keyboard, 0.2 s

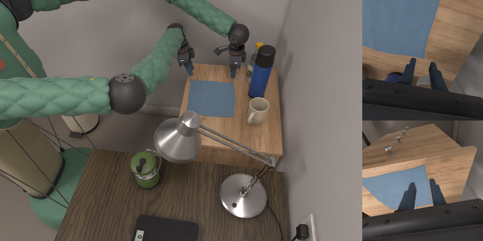R 7 902 971, 29 95 -8, 13 4 99, 30. L 206 907 950, 0 100 -3, 13 3 99, 30. Camera 1736, -4 80 60, 100 5 0

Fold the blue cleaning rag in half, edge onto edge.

R> d1 f8 w1 L> f5 q1
